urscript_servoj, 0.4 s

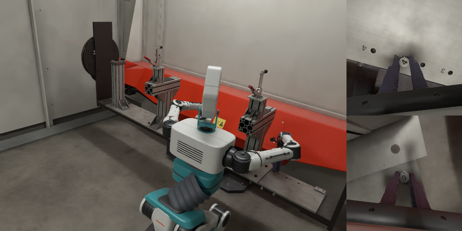R joints 96 33 -110 63 -77 78 -36, 588 -279 33, 0 0 -100, 89 -46 0, 24. L joints 97 37 -113 55 105 -78 39, 599 358 34, 1 0 -100, -42 91 0, 23. Torso joints 38. Base. Camera -1031 -662 1043, 71 58 -41, 66 -75 7
servoj([1.6836, 0.5838, -1.9207, 1.0970, -1.3498, 1.3622, -0.6205]) # right
rq_move(208) # right
servoj([1.6907, 0.6483, -1.9729, 0.9544, 1.8404, -1.3561, 0.6875]) # left
rq_move(209) # left
set_torso([0.038])
set_base([0.000, 0.000, 0.0000])

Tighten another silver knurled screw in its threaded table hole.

servoj([1.7085, 0.5773, -1.9717, 1.0992, -1.3119, 1.3379, 0.3365]) # right
rq_move(227) # right
servoj([1.6733, 0.6537, -1.9339, 0.9546, 1.8148, -1.3710, -0.2626]) # left
rq_move(227) # left
